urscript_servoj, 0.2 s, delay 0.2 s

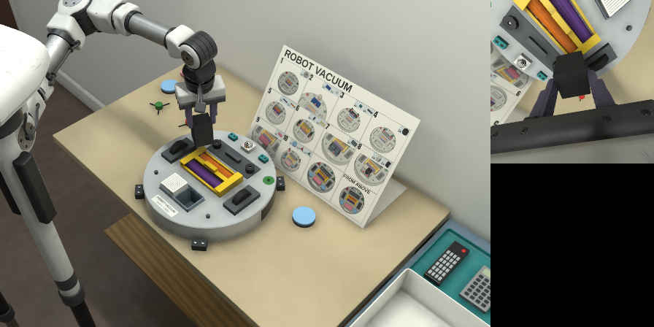R joints -7 104 81 113 77 98 34, 533 -326 985, 9 7 -99, -63 78 0, 47. Torso joints 605. Base. Camera -394 -817 1906, 65 26 -72, 37 -93 0
servoj([-0.1308, 1.8177, 1.4054, 1.9770, 1.3396, 1.7137, 0.5955])
rq_move(147)
set_torso([0.605])
set_base([0.000, 0.000, 0.0000])

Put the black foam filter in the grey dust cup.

servoj([0.0344, 1.8863, 1.4283, 2.0686, 1.2313, 1.6646, 0.0424])
rq_move(172)
